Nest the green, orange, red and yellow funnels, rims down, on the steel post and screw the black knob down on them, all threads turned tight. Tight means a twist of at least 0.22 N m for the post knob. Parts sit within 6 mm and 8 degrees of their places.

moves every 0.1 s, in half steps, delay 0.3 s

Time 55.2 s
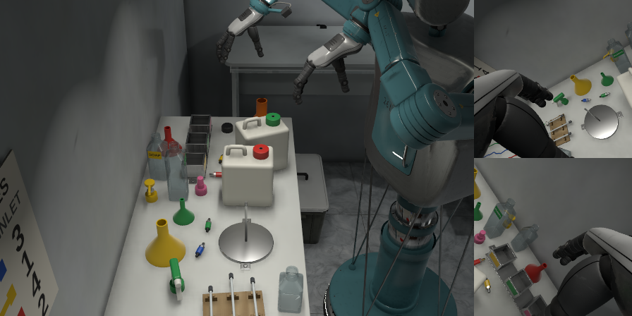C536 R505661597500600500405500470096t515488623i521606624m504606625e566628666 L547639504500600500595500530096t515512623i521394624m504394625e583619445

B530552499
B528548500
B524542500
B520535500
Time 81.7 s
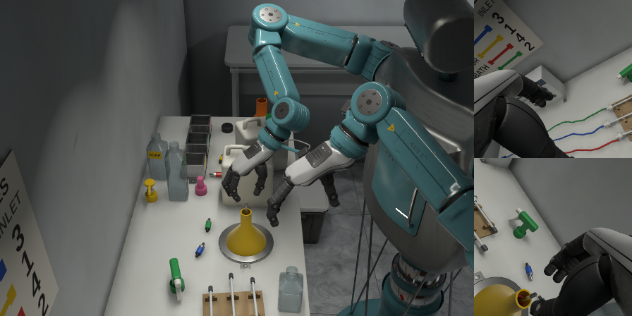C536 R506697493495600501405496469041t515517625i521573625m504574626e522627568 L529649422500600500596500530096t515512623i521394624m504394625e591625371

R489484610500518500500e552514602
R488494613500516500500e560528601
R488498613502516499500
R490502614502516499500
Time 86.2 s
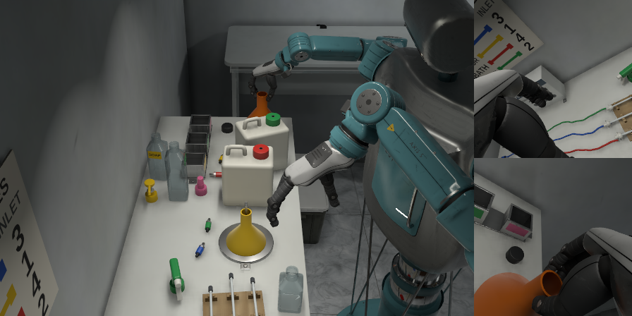C536 R523706624496600503413495550028t515525624i521568625m504567625e619667617 L529649422500600500596500530096t515512623i521394624m504394625e591625371

R497392477500486500500e464472517
R494396464499484498500e454474519
R493406445499484498500
R490420428500482500500
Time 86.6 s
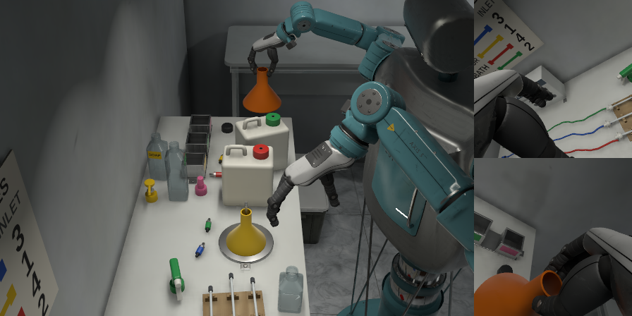C536 R522682622495600502409495541028t515525624i521568626m504567625e615663619 L529649422500600500596500530096t515512623i521394624m504394625e591625371

R489442409500482500500
R487464398500482500500
R486484391500484500500e436476507
R486494387497484499500e431474504
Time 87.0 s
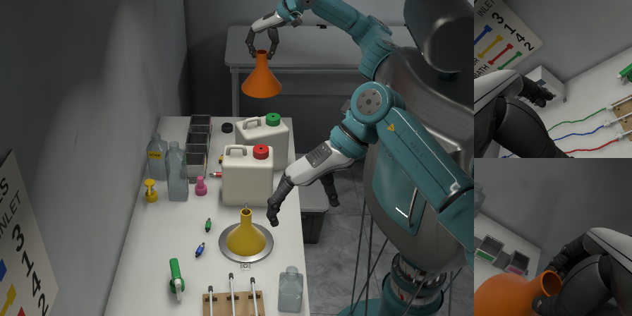C536 R521663609495600502404495529028t515525624i521568626m504567625e605656623 L529649422500600500596500530096t515512623i521394624m504394625e591625371

R486498387497486499500e425470500
R487500389500486500500e418464494
R487502389500486500500e409464487
R486500387498486501500
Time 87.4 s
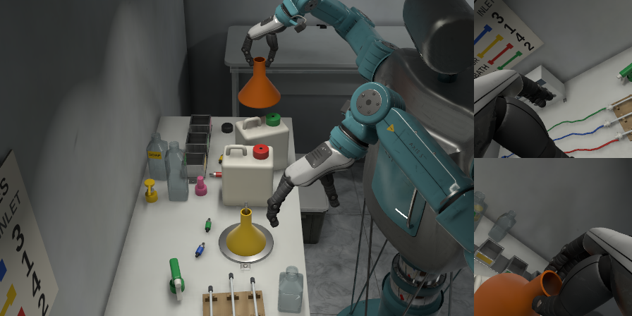C536 R517660585495600501402495518028t515525624i521568626m504567625e591651625 L529649422500600500596500530096t515512623i521394624m504394625e591625371

R486500387498488501500
R487500389498488501500
R487500389499486498500
R485500389499486498500
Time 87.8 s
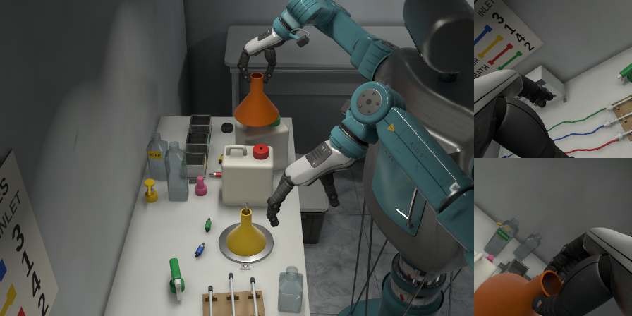C536 R515660561495600501400495508028t515525624i521568626m504567625e572643622 L529649422500600500596500530096t515512623i521394624m504394625e591625371

R485500388498486501500e409462425
R486500387498486501500e418464419
R489500388498486501500e425470410
R487502389498488501500e433476409
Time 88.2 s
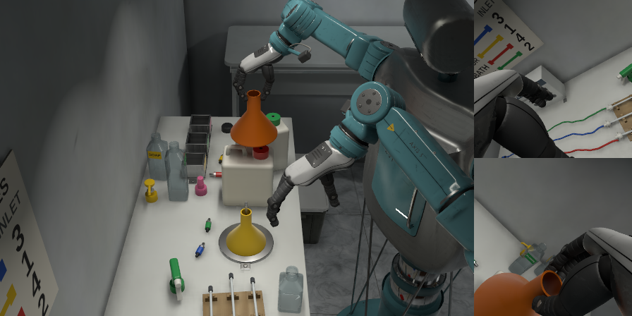C536 R511660538496600500400496498028t515525624i521568626m504567625e549634610 L529649422500600500596500530096t515512623i521394624m504394625e591625371

R485508389498488501500
R488518390501486502500
R490540401500484500500t500513497
R490556416498482501500
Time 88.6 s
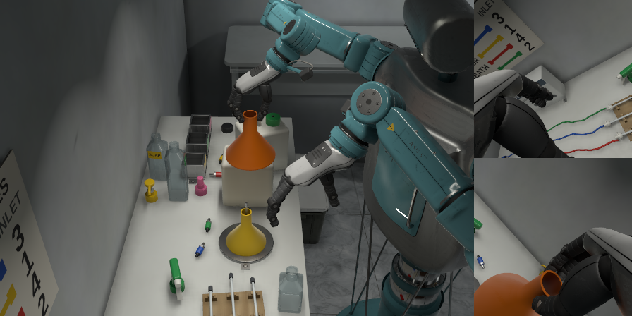C536 R508660514495600499401495489028t515525624i521568626m504567625e532627592 L529649422500600500596500530096t515512623i521394624m504394625e591625371

R493562447498484501500
R497552477498488501500e493526492
R500532496e500510504
Re500504506
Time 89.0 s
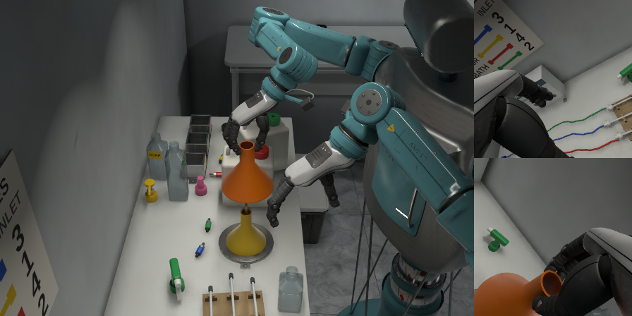C536 R506670494496600499403496478028t515525624i521568626m504567625e523629574 L529649422500600500596500530096t515512623i521394624m504394625e591625371

hold
R498500501
R498504501
R498526501
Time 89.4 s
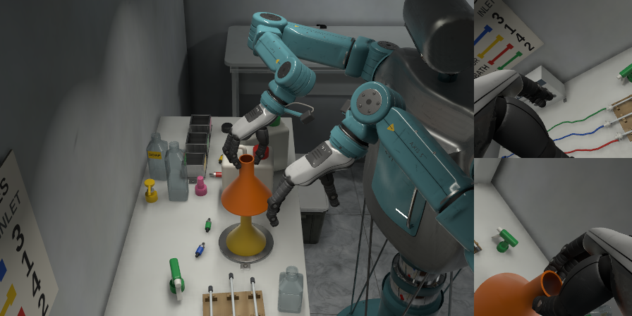C536 R506675492495600499404495474028t515525624i521568626m504567625e522632572 L529649422500600500596500530096t515512623i521394624m504394625e591625371

R498554501499498503500
R498584501
R499600503498500501500e498552505
R501600502e499550503
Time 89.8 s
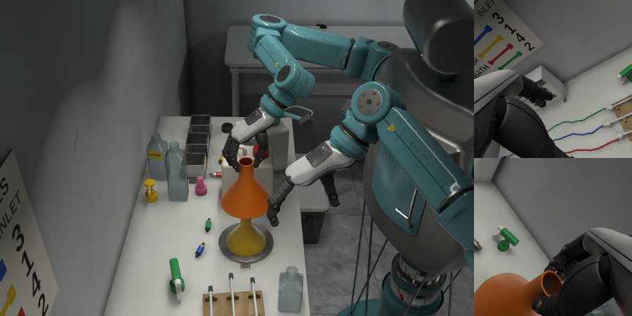C536 R506679492495600499404495474028t515525624i521568626m504567625e521634572 L529649422500600500596500530096t515512623i521394624m504394625e591625371

R500588500e499546498
R500572500e500540496
R500556500e501530497
R500540500
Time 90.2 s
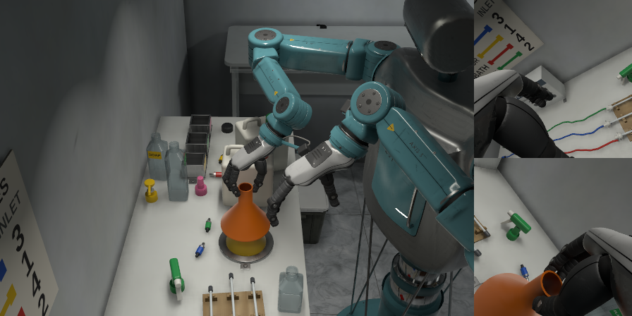C536 R506699493495600498404494474028t515525624i521568626m504567625e521644573 L529649422500600500596500530096t515512623i521394624m504394625e591625371

R501530502
R500516500
hold
hold
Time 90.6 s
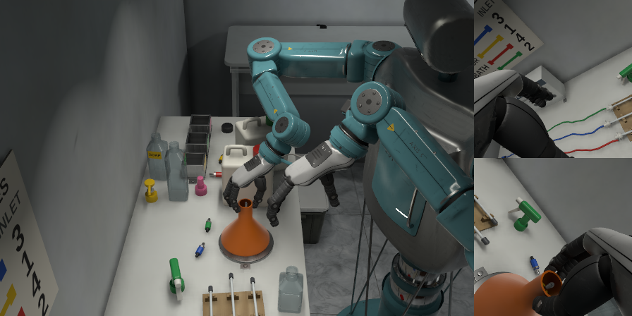C536 R505710493494600498404494474028t515525624i521568626m504567625e521651572 L529649422500600500596500530096t515512623i521394624m504394625e591625371

hold
R500500500t500506499i500495499m500498499
R500502500t500501500i500499500m500499500
R500500500t500499500i500501500m500501500
R500494500t500499500i500502500m500502500
R500472500500506500500t500498500i500502500m500503500
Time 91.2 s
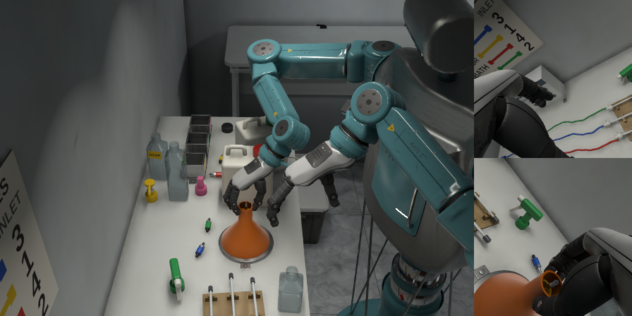C536 R505712493494600498404494474028t515524624i521568626m504567625e521652572 L529649422500600500596500530096t515512623i521394624m504394625e591625371

R501446502500512500500t500498500i500503500m500503500
R500418506500520500500t500493500i500508500m500509500e494456491
R499406518500526500500t500488500i500512500m500513500e497446497
R497414546499528498500i500510500m500511500
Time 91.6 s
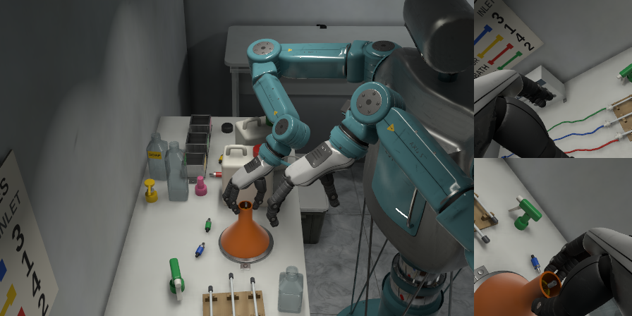C536 R505710493494600498403494475032t515522625i521570626m504569625e521651572 L529649422500600500596500530096t515512623i521394624m504394625e591625371

R494434576499530498500
R489456595499528498500t501498500
R488474604501524497500
R490488608502522499500e549492588
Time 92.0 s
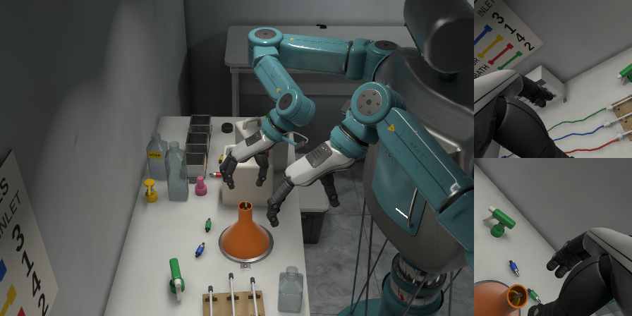C536 R505692497494600498400494492055t514512625i521582626m504582626e521642573 L529649422500600500596500530096t515512623i521394624m504394625e591625371

R491496610502522499500
R489500610501522497500
R489500610499522498500
R490500608500522500500
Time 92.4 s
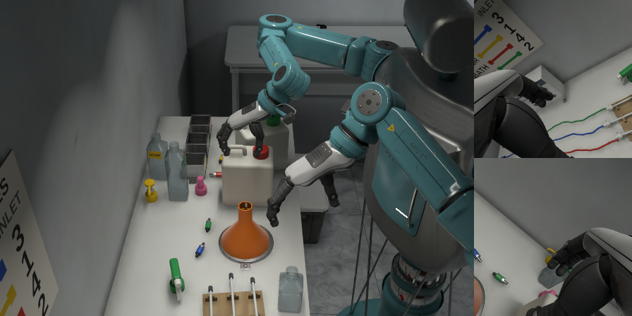C536 R503685519495600498401495511058t515510625i521583626m504583625e529639590 L529649422500600500596500530096t515512623i521394624m504394625e591625371

R490500608502522499500
R490500608502522499500
R488498609500522500500
R489498610500522500500
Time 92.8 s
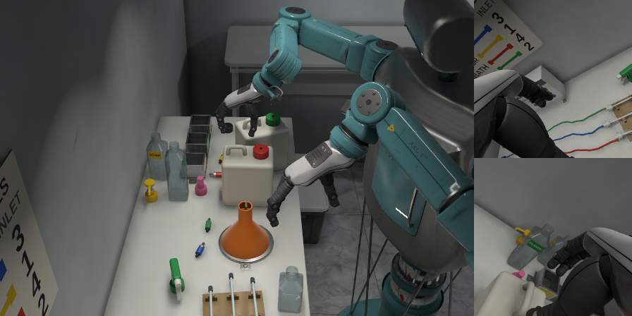C536 R501685542495600499404496526058t515510625i521583626m504583625e545641608 L529649422500600500596500530096t515512623i521394624m504394625e591625371

R491500610499522498500
R490500608501522497500
R490500608502522499500e556508521
R488500609500522500500e550510516
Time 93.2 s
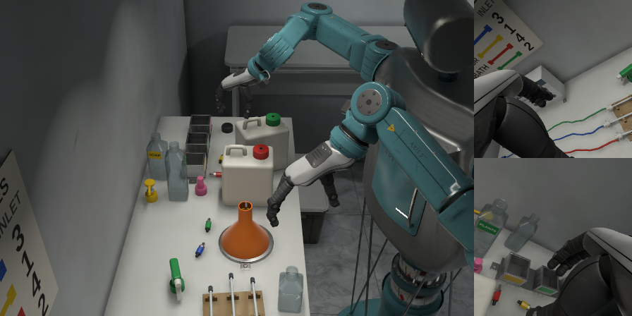C536 R499685565496600499409497542058t515510625i521583626m504583625e562643618 L529649422500600500596500530096t515512623i521394624m504394625e591625371

R488500609500524500500e544510512
R490504608500526500500
R491514605500528500500
R490534599500532500500
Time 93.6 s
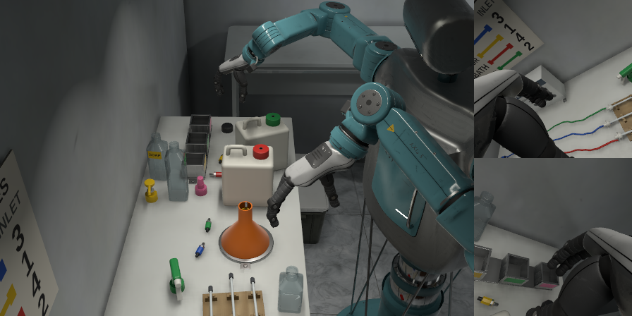C536 R497685589497600500417498556058t515510625i521583626m504583625e575644623 L529649422500600500596500530096t515512623i521394624m504394625e591625371

R490556588502534499500
R493576572502532499500
R494590554500530500500
R494600539500526500500
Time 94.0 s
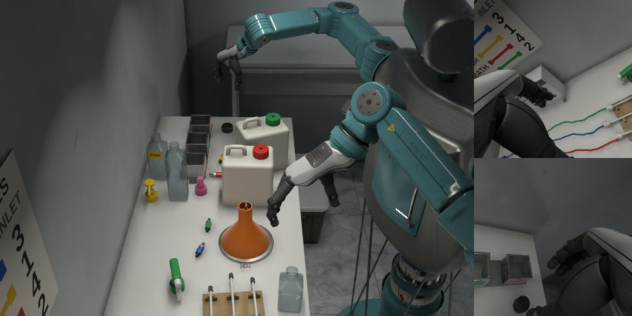C536 R495688611498600499430499572058t515510625i521583626m504583625e580645624 L529649422500600500596500530096t515512623i521394624m504394625e591625371

R496606528502524499500
R498606516500522500500
R499602509500520500500
R500580504500514500500
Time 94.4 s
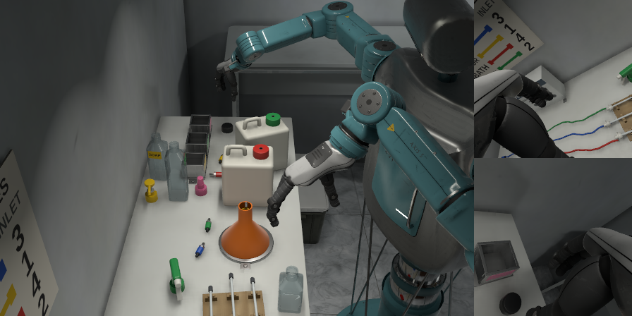C536 R494706624499600500448500585058t515510625i521583626m504583625e577645624 L529649422500600500596500530096t515512623i521394624m504394625e591625371

R498554501500508500500
R500526500500504500500
R500510500
hold
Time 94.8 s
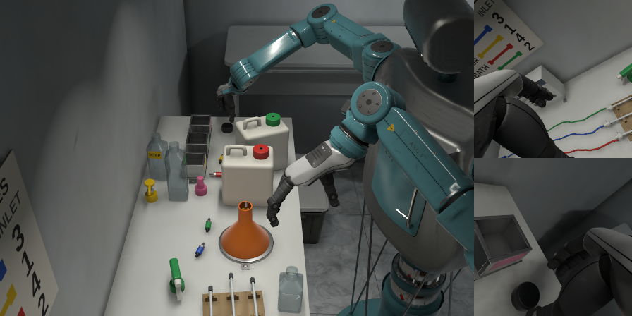C536 R493727626500600500460500592058t515510625i521583626m504583625e568647621 L529649422500600500596500530096t515512623i521394624m504394625e591625371

hold
R500516500t500503500i500499500m500497500
R500532500500502500500t500505500i500496500m500495500
R500534500m500495500
